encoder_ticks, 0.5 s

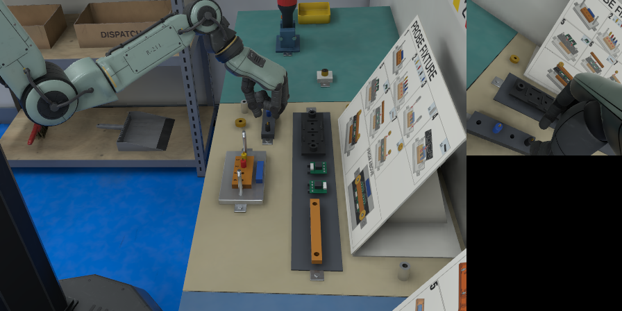R joints -52 10 95 -26 -79 44, 473 386 69, 0 0 -100, 99 12 0, 10, tips 19 35 148, 21 77 150, 8 52 89, -14 48 79. Torso joints 723. Camera 841 -585 771, -34 71 -62, 92 37 -8
1455,2163,3134,1755,1148,2552,10,19,35,148,21,77,150,8,52,89,-14,48,79,723

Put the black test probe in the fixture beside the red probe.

1457,2157,3088,1751,1196,2574,10,19,35,148,20,77,150,8,52,90,-14,48,79,723
